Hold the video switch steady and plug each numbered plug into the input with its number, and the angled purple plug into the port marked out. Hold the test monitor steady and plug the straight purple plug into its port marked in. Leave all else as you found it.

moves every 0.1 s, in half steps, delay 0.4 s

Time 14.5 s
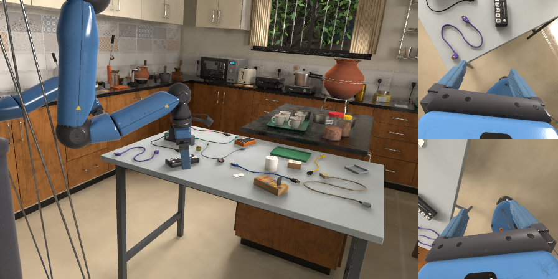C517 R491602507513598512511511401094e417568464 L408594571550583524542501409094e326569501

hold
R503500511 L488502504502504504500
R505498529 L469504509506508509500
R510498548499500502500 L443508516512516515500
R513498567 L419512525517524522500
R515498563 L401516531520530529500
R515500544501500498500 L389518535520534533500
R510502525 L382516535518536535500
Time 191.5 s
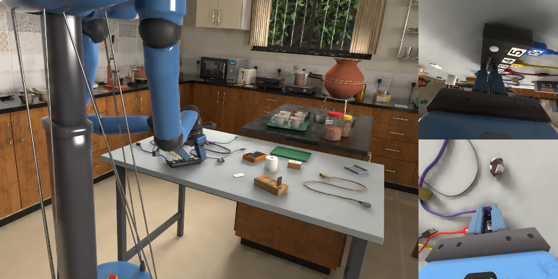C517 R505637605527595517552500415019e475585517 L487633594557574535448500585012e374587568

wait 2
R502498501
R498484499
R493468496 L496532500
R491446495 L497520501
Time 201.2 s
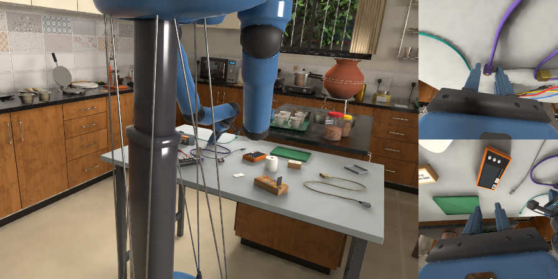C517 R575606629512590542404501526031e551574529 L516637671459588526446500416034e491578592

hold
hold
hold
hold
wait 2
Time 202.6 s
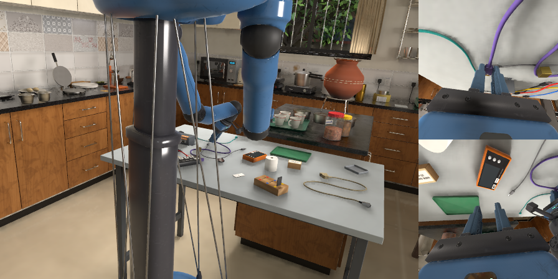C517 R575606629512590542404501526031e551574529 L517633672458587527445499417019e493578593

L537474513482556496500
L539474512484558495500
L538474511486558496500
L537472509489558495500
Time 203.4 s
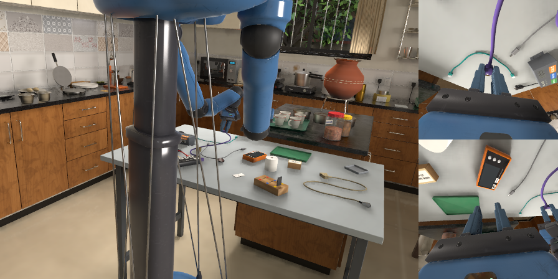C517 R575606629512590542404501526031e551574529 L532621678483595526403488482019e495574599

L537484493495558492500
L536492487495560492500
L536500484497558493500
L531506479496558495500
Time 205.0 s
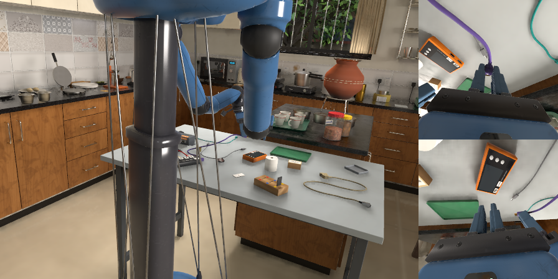C517 R577616632512590542404501526014e552573530 L559623663527596492507506600019e497571602

R500526500 L507516469498544487500
R498522499 L505510473499532490500
R498516499 L501506479500520493500
R500508500 L498502487499510497500
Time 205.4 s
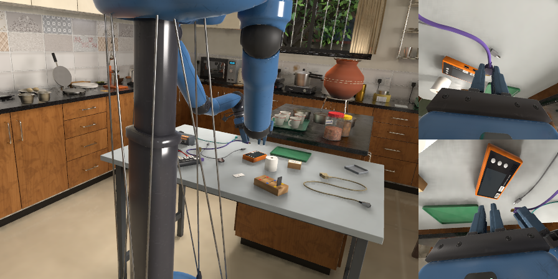C517 R577622633512590542404501526014e552573530 L561629655529593478549505587019e498570603

hold
hold
hold
hold
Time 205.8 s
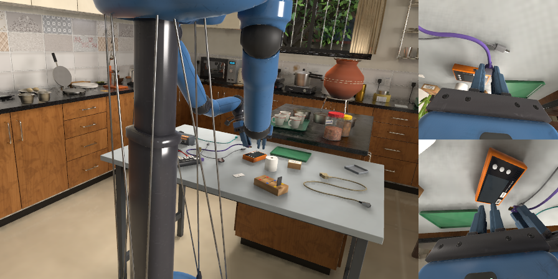C517 R577627633512590542404501526014e552573530 L562631649530591470570500572019e498571602

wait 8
R498514499501500503500 L502508497501502498500
R498528499 L505516496
R500530500 L506518494
R498526499 L508518495
R497522498 L506518494
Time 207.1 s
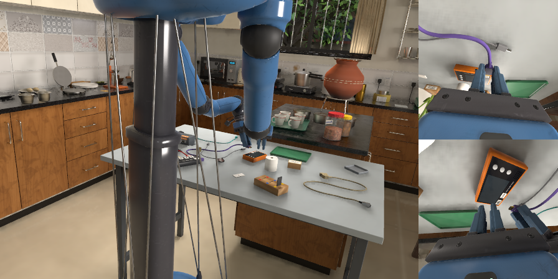C517 R577627633512590542404501526014e552573530 L562631649530591470571501571019e498571602

R498520496 L506514494501500498500
R499526494 L504508498
R497534493 L502506501
hold
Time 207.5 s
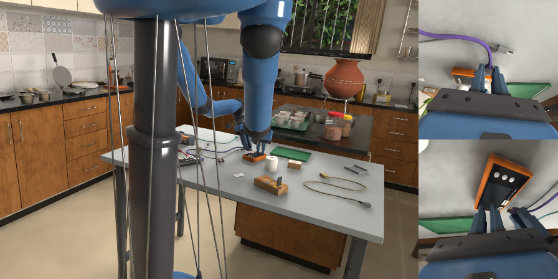C517 R577633633511590542404499526014e552573530 L564635648530590470571500570019e499570602

R498536492
hold
hold
hold
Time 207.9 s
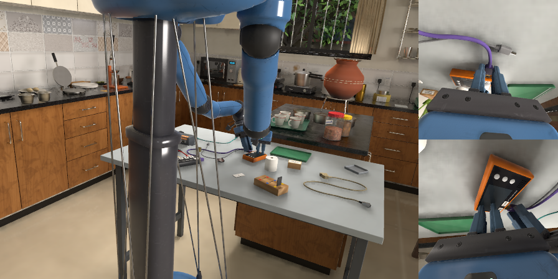C517 R577633633512589544404500526014e552573530 L564637646531590470571499570019e499570602

hold
L505504508
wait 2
L502504504
hold
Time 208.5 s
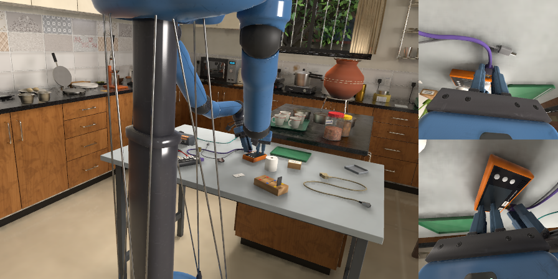C517 R577633633512589544404500526014e552573530 L564637646531590470571499570019e499570602

hold
hold
hold
hold
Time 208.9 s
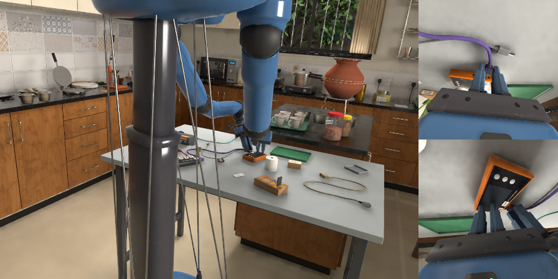C517 R577633633512589544404500526014e552573530 L564637647531590470571499570019e499570602

hold
hold
hold
hold
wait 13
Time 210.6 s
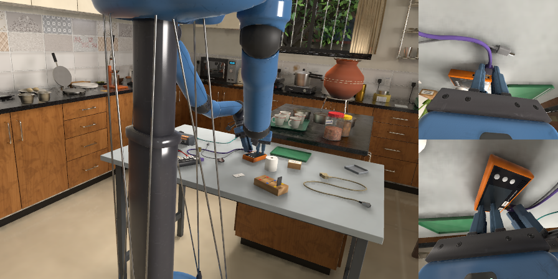C517 R577633633512589544404500526014e552573530 L564637647531590470571499570019e499570602

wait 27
L503502502
L507500500
L508500498
L508502498
L508504498
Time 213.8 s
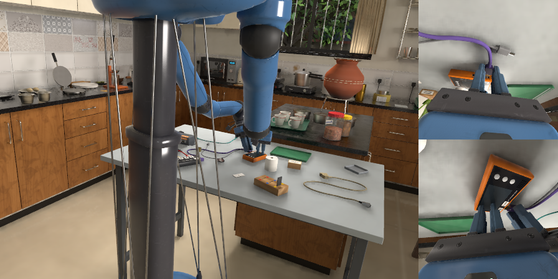C517 R577633633512589544404500526014e552573530 L564637647531590470571499570019e499570602

L508504498
L506504499
L504506500
L504506500498502499500
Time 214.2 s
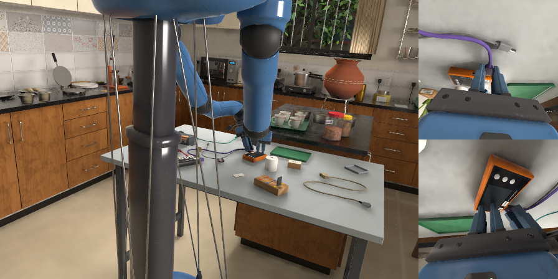C517 R577633633512589544404500526014e552573530 L566637646531590470571499570019e500570602

R497536493 L506506501
L507504500
L508504498
L510504495
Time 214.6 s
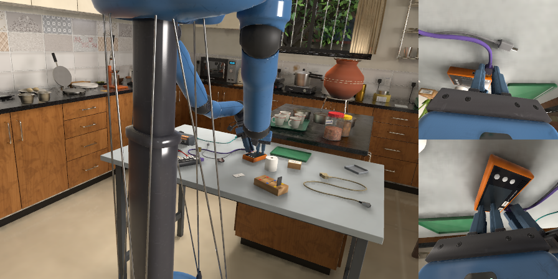C517 R577633633512589544404500526014e552573530 L566637645531590470571499570019e500570601

L514504492
L516504489
L516504489
L516504489
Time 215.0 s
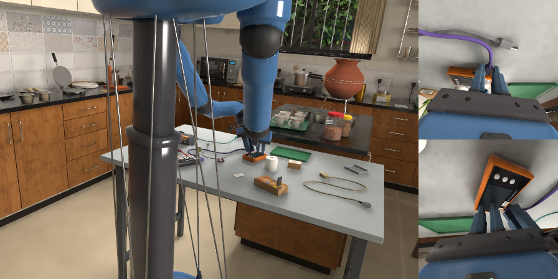C517 R577633633512589544404500526014e552573530 L567637645531590470571499570019e500570601

L511504493
L508504498
L502504504
L499504506
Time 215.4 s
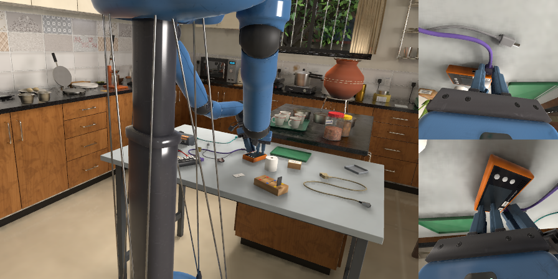C517 R577633633512589544404500527014e552573530 L567637644530591471571499570019e501570600

L498504508
L498502508
hold
hold
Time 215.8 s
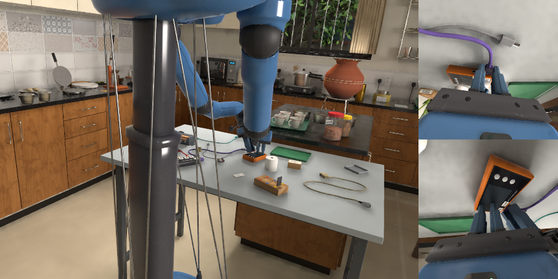C517 R577633633512589544404500527014e552573530 L568637644531590470572499570019e501570601

L500502507
L501502506502500501512
hold
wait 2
R497532493 L502504504
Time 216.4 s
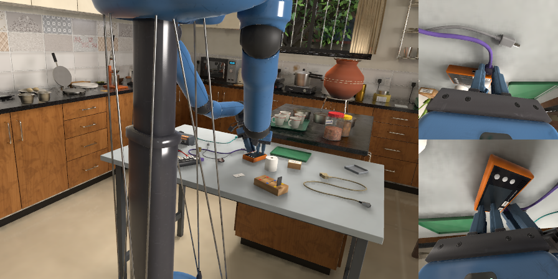C517 R577633633512589544404500527014e552573530 L568637644531590470572499570019e500570601

R498520496
R498504499 L501502503
R497480501 L496486507
R500454500 L489468510
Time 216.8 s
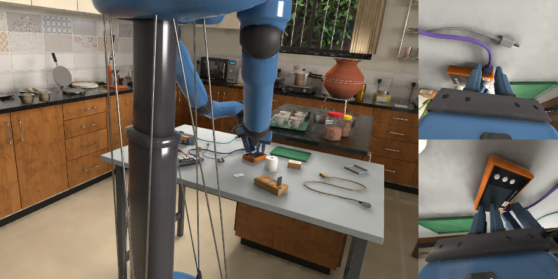C517 R577633633512589544404500527014e552573530 L567637644531590470571498570031e500570601

R502426492 L486446510
R508414479500500500536 L484432507500496500500
R518418455 L473430495500482504500
R528428435 L460438478499464509500
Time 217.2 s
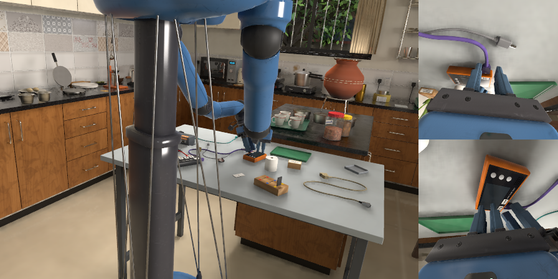C517 R577630633511590542404499526014e552573530 L567635646531590470572499570031e500571601

R531442430 L452450463501452510500
R527452437 L449464457504448509508
R520466452 L447476453502446508500
R513478468 L443484451501444506519
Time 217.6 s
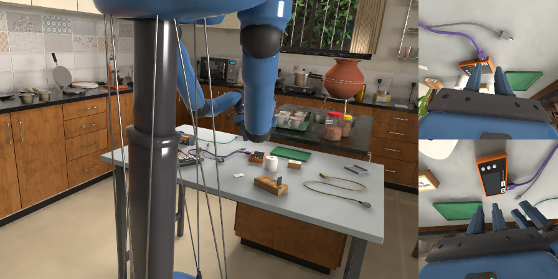C517 R580613626511590542404499526028e553575527 L562621646532591474564500577031e496573599

R507492485 L440494449502444504500
R502498497 L435502446502444501500
L431506441502442501500
L429506440502442501500
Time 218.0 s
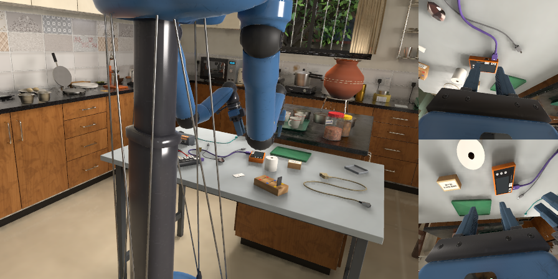C517 R585603613511590543404499526050e554579519 L550613636534593489529501596043e486583585

L427504439502444501500
L425504439500444500500
L426504445500444500500
L428506449500446500500
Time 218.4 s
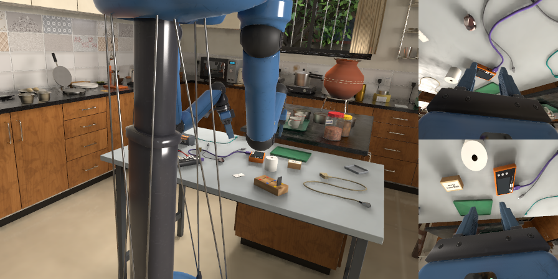C517 R586602613511590542404499526050e554580518 L535613624534594507484499599050e472589565

L434510455499450497500
L446512462499456497500
L460510473499468497500
L473508483501480498500
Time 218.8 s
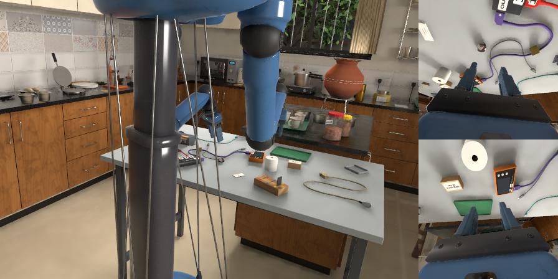C517 R586602612511590542404499526050e554580518 L519613611528594521444498583050e455588545

L486504492500490500500
hold
hold
L500502500500500500500
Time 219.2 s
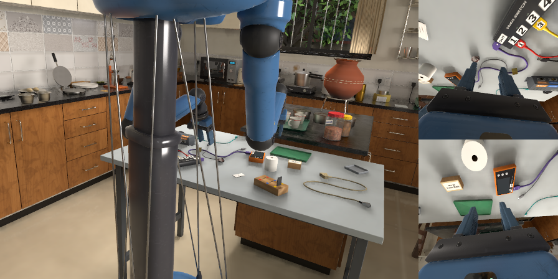C517 R586602612511590542404499526050e554580518 L508615604523593528422500563050e442583533

hold
L500500500
hold
hold
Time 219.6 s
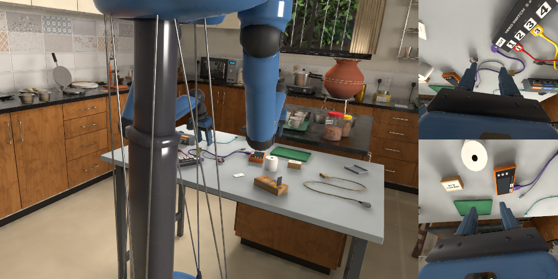C517 R586603612511590542404499526050e554580518 L507616603522593529421500561050e440582531

hold
hold
hold
L498498496
L499498494
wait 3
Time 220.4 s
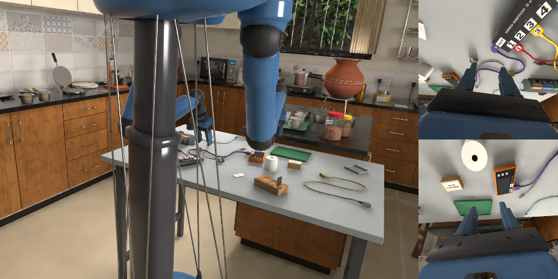C517 R586603612511590542404499526050e554580518 L507616603522593529421500561050e440582531

hold
hold
hold
hold
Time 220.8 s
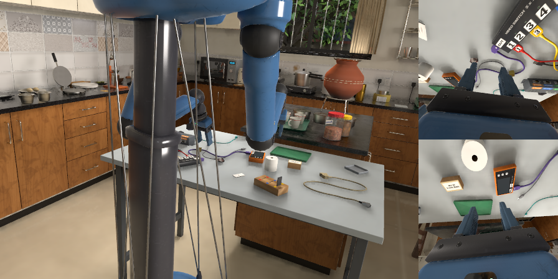C517 R586602612511590542404499526050e554580518 L507616603522593529421500561050e439581531

hold
hold
hold
hold
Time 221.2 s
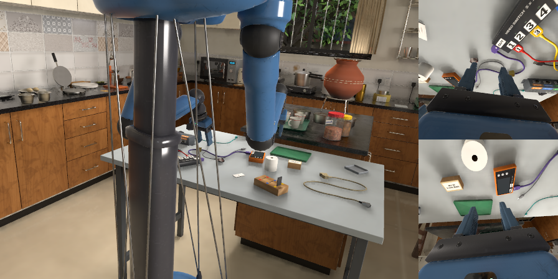C517 R586603612511590542404499526050e554580518 L507616603522593529421500561050e439581531

hold
hold
hold
hold
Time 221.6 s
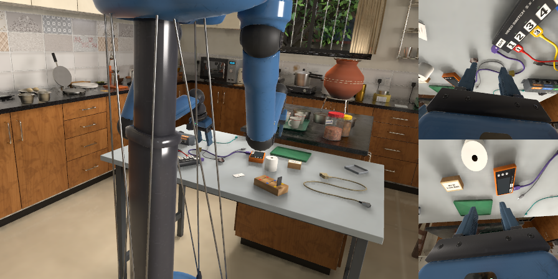C517 R586602612511590542404499526050e554580518 L507616602522593529421500561050e439581531

done
